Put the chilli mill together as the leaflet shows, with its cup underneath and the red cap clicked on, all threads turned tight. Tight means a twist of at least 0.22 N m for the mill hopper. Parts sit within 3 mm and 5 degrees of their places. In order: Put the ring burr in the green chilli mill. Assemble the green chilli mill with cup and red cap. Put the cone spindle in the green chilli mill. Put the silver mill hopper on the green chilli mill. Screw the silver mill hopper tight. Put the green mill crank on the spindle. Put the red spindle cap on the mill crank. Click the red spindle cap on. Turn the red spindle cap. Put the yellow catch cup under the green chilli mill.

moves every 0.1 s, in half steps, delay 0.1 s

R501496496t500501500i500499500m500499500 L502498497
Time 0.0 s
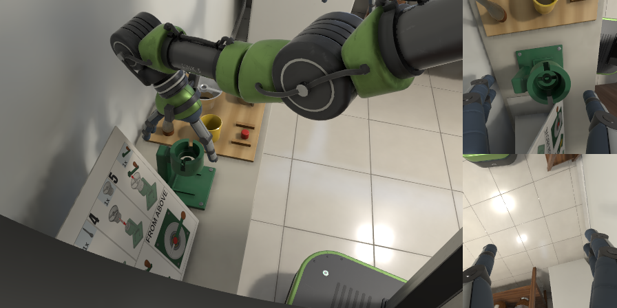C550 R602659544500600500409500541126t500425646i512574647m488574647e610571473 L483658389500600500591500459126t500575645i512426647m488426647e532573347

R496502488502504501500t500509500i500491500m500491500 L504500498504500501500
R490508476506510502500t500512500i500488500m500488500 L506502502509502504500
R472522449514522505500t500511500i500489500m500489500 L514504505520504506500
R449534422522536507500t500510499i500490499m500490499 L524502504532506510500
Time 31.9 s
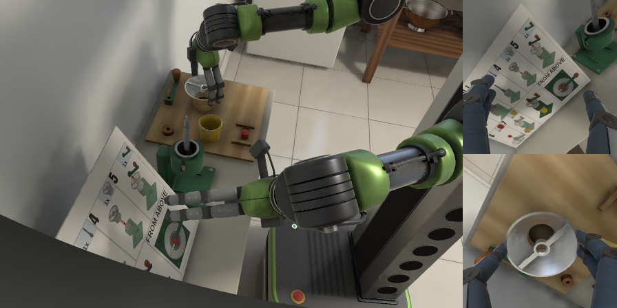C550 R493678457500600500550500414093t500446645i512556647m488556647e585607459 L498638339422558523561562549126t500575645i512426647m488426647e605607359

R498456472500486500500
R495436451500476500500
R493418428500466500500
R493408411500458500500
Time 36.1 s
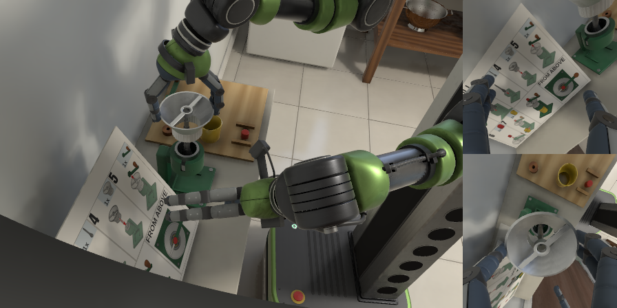C550 R486635389500600500595500532094t500445646i512556647m488556647e571601442 L498638339422558523561562549126t500575645i512426647m488426647e605607359

R503560502i500492501
R503548502
R503534502m500492501
R502520501499508502500
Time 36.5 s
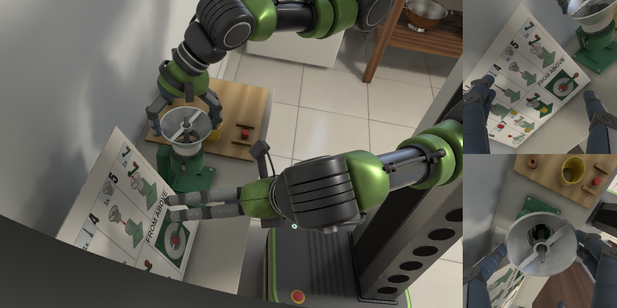C550 R486645389500600500595500532094t500445646i512556647m488556647e573601443 L498638339422558523561562549126t500575645i512426647m488426647e605607359

R502510501500546500500
R502504504500588500500
R502504504500622500500
R501504503500632500500
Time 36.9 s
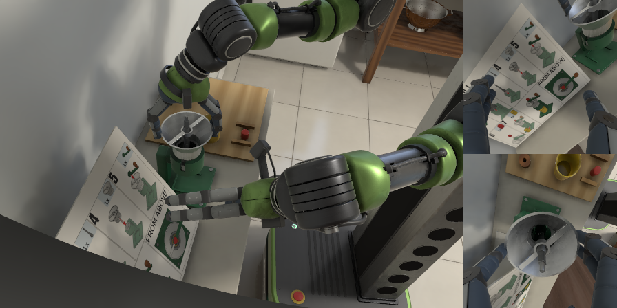C550 R486647389500600500599500512094t500446646i512556647m488557647e572601442 L498638339422558523561562549126t500575645i512426647m488426647e605607359

R499502502502600501500
hold
Rt500508500i500491501m500491501
R500498500500508500500
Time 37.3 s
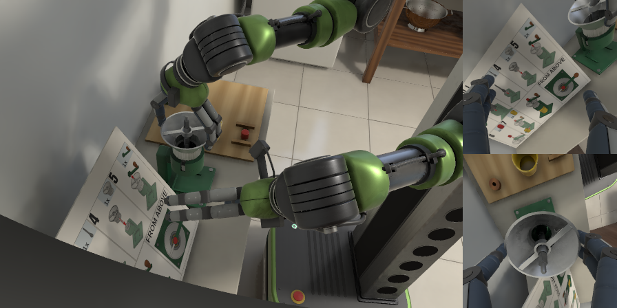C550 R486648389500600500590500455092t500447646i512556647m488557647e568598436 L498638339422558523561562549126t500575645i512426647m488426647e605607358

hold
hold
hold
R503492502t500504501i500495501m500495501
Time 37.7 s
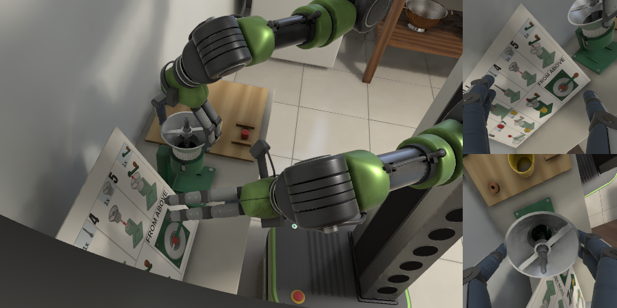C550 R486648389500600500588500453092t500447645i512556647m488556647e568598435 L498638339422558523561562549126t500575645i512426647m488426647e605607359

R505484503t500500501i500500501m500500501
R505464503t500499500i500502500m500502500
R509448501t500498500i500503500m500503500
R531452490t500497500i500503500m500503500
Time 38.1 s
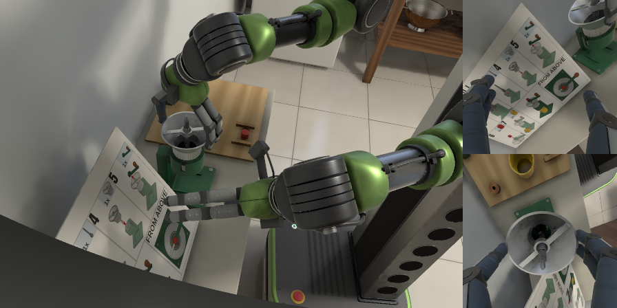C550 R486645389500600500588500452099t500444646i512559647m488560647e568598436 L498638339422558523561562549126t500575645i512426647m488426647e605607358

R554474481t500491500i500506500m500506500
R558504479i500504500m500504500
R543522486
R528528505500498500500
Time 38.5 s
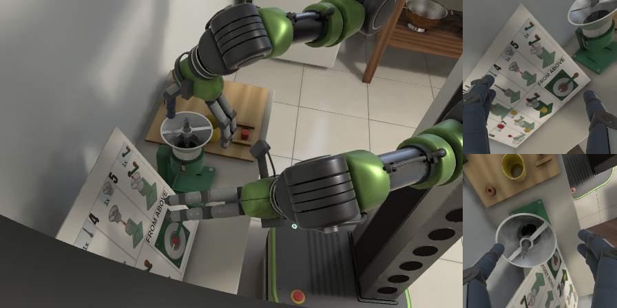C550 R493641386500600500588500452111t500436646i512564647m488564647e571599436 L498638339422558523561562549126t500575645i512426647m488426647e605607359

R525522520
R540512530500496500500
R560504526500496500500
R570500504500496500500
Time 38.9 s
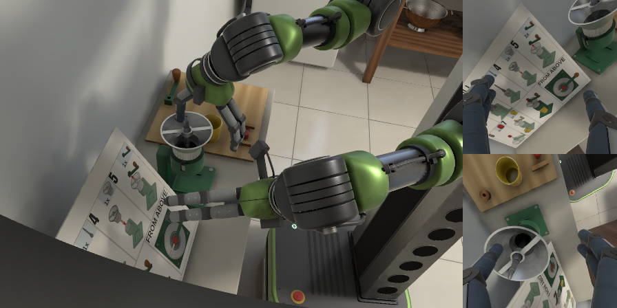C550 R498645389500600500589500454112t500435646i512564647m488564647e575601439 L498638339422558523561562549126t500575645i512426647m488426647e605607358

R569500477500496500500
R552500448500496500500
R531502434
R498500428500496500500
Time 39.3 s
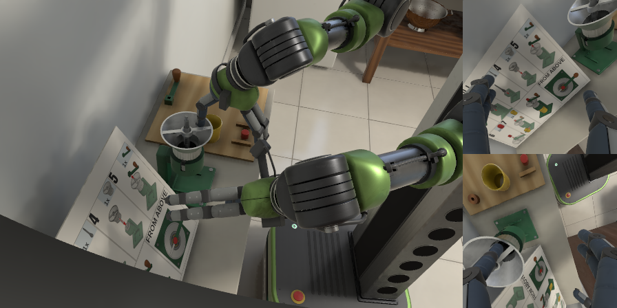C550 R508645385500600500590500456113t500434645i512564647m488564647e581603441 L498638339422558523561562549126t500575645i512426647m488426647e605607359

R470500434
R445498453498496499500
R431498477498494499500t500501500
R427498511
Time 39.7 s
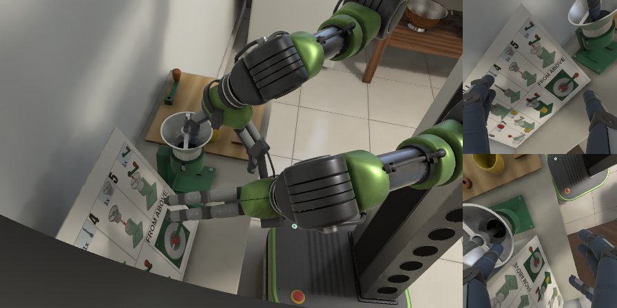C550 R503645375500600500590500457111t500436646i512564647m488564647e576600433 L498638339422558523561562549126t500575645i512426647m488426647e605607358

R434500540499496502500
R456500564499496502500
R482500580499496502500
R515500581500496500500t500497500
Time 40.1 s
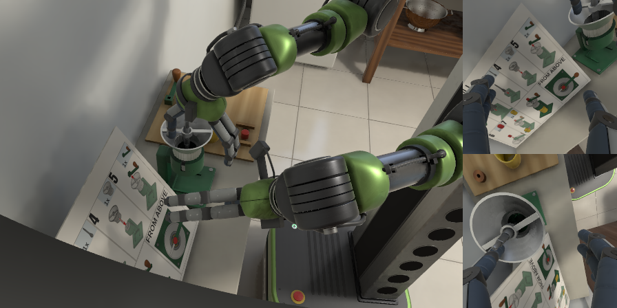C550 R493646380500600500591500460110t500437646i512564647m488564647e571598432 L498638339422558523561562549126t500575645i512426647m488426647e605607359

R543500573500496500500t500497500
R567500548500496500500t500497500
R577500521500496500500t500499499
R577502490
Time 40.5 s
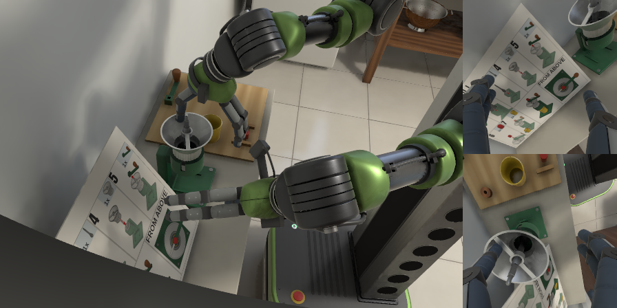C550 R499646391500600500592500462114t500433646i512564647m488564647e577602441 L498638339422558523561562549126t500575645i512426647m488426647e605607359

R566500463500496500500
R543500440
R518500428500496500500t500504501
R485500429
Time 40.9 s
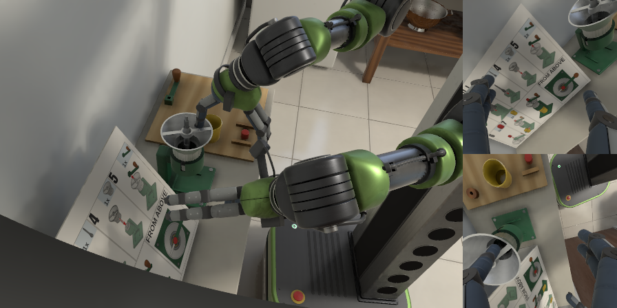C550 R509646385500600500593500464116t500431644i512564647m488564647e583604443 L498638339422558523561562549126t500575645i512426647m488426647e605607359

R460500439500496500500t500505502
R437500464500496500500
R426500491500494500500t500502501
R430498525
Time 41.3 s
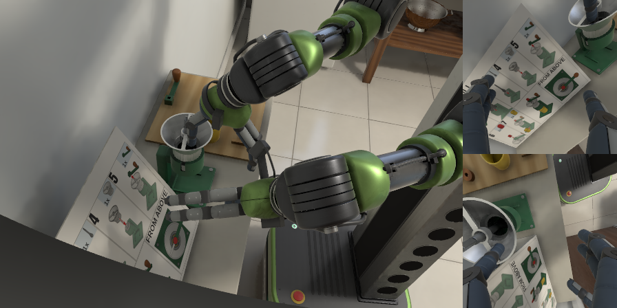C550 R502646376500600500594500465109t500438646i512564647m488564647e577600435 L498638339422558523561562549126t500575645i512426647m488426647e605607358

R443498551t500498499
R468500572499496502500t500496499
R495500581500496500500t500495499
R527500574500496500500t500495499
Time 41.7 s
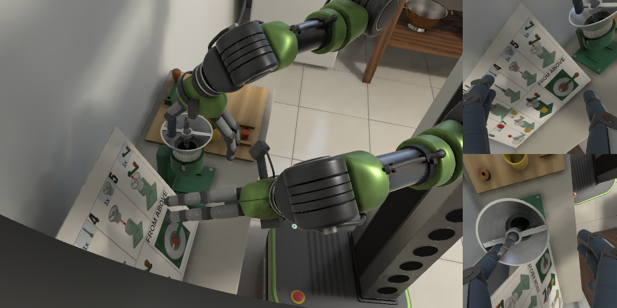C550 R493646383500600500595500468109t500438646i512564647m488564647e573599435 L498638339422558523561562549126t500575645i512426647m488426647e605607359

R548496557500496500500t500496499
R546482532500496500500t500498499
R527466514500496500500
R486468510
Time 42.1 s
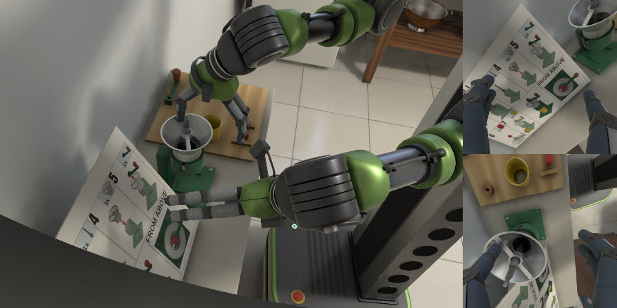C550 R499645392500600500595500470114t500433645i512564647m488564647e579603443 L498638339422558523561562549126t500575645i512426647m488426647e605607359

R449480514t500499501i500502500m500502500
R426492498t500500501
R424500477i500501500m500501500
R446518473t500501500m500499500
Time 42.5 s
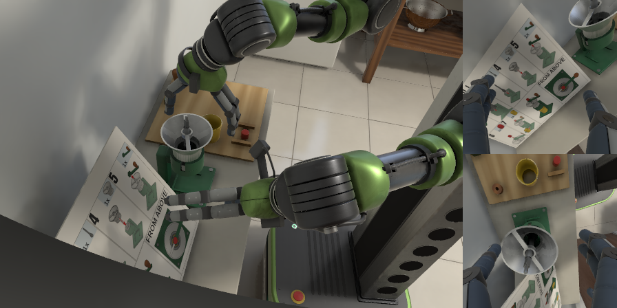C550 R492642392500600500596500471116t500433646i512566647m488566647e575602442 L498638339422558523561562549126t500575645i512426647m488426647e605607358

R474536482t500503500i500497500m500496500
R496540495t500511500i500489500m500489500
R503528499t500511500i500489500m500489500
R503516502t500511500i500489500m500489500
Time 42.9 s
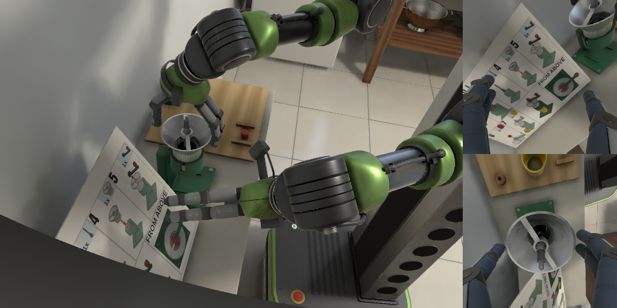C550 R486646389501600500596500471107t500437646i512562647m488561647e570599438 L498638339422558523561562549126t500575645i512426647m488426647e605607359

Rt500501500i500499500m500499500
Rt500507501i500497501m500496501
Rt500513501i500492501m500491501
Rt500515501i500490501m500489501
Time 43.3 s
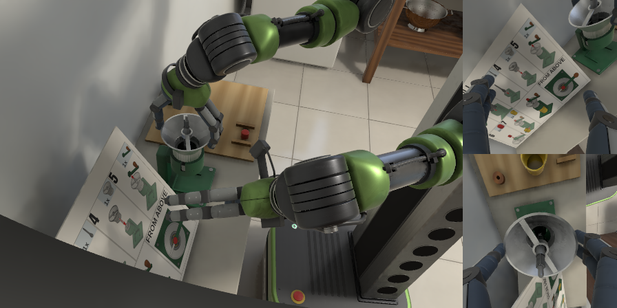C550 R486648389500600500596500471095t500443646i512555647m488556647e570599438 L498638339422558523561562549126t500575645i512426647m488426647e605607359

Rt500517500i500487500m500486500
R504498501500516500500i500487500m500485500
R504498501500546500500
R502498501500576500500
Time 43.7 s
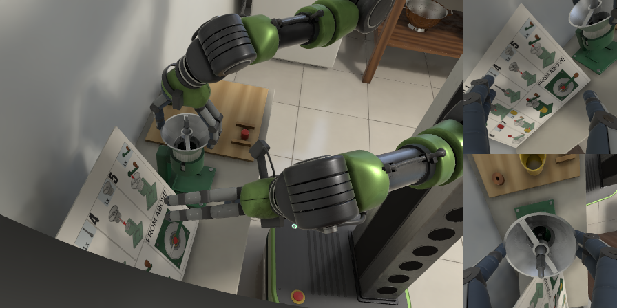C550 R486649389500600500594500467092t500445645i512553647m488554647e570599438 L498638339422558523561562549126t500575645i512426647m488426647e605607359

R502498501500592500500m500488501
R502496501500598500500
R502496501500600500500
R500496500500584500500
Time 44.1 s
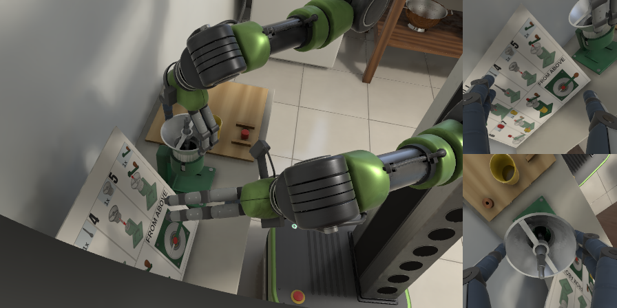C550 R487649389500600500572500430092t500445645i512553647m488554647e565596433 L498638339422558523561562549126t500575645i512426647m488426647e605607359

R499496502500554500500
R499496502
R499494502500512500500
hold
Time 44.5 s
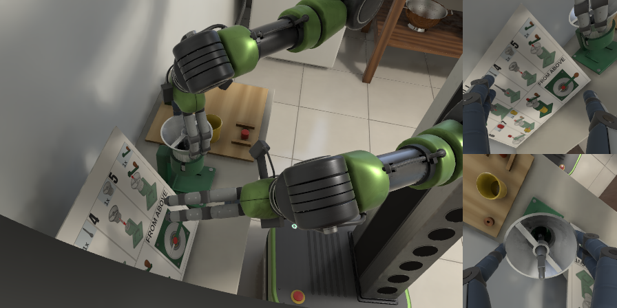C550 R487649389500600500543500410091t500445645i512553647m488554647e561592429 L498638339422558523561562549126t500575645i512426647m488426647e605607359

hold
Rt500512501i500492501m500490501
Rt500504500i500497500m500496500
Rt500499500i500501500m500501500
Rt500498500i500502500m500502500
Rt500497500i500503500m500503500
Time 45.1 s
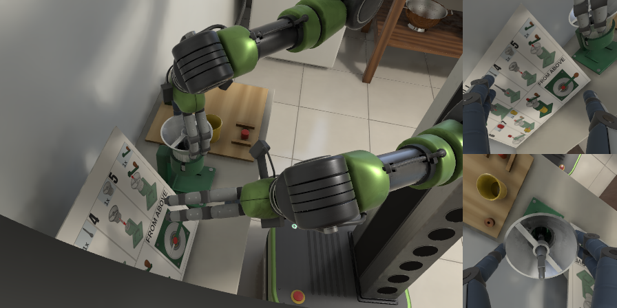C550 R487649389500600501542501409093t500444645i512554647m488555646e560592428 L498638339422558523561562549126t500575645i512426647m488426647e605607359

Rt500496500i500503500m500503500
Ri500502500m500503500
Ri500502500
Rt500496500i500504500m500504500
